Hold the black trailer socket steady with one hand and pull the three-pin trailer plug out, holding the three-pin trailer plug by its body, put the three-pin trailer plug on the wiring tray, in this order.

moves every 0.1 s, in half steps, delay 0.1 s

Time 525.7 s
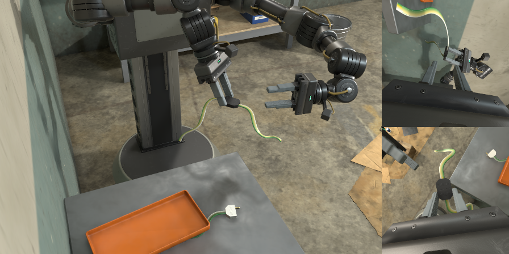C539 R523663477536591477453496412034e437598497 L550663480401497483502400504039e599652558

hold
hold
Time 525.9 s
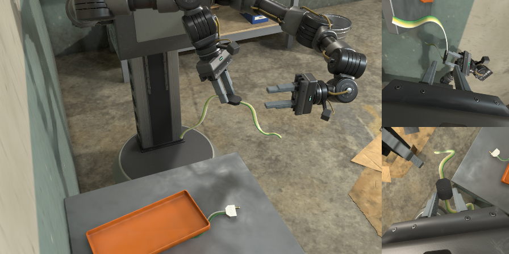C539 R523663479536591477453496412034e438598497 L550663480401497483502400504039e599652558

hold
hold
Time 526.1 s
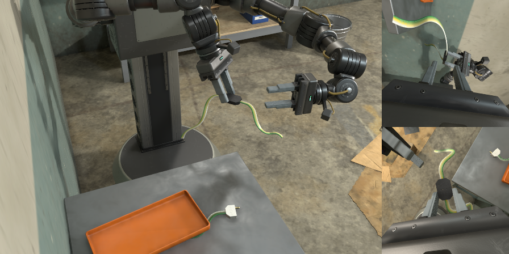C539 R523663479536591477453496412034e438598497 L550663480401497483502400504039e599652558

hold
hold
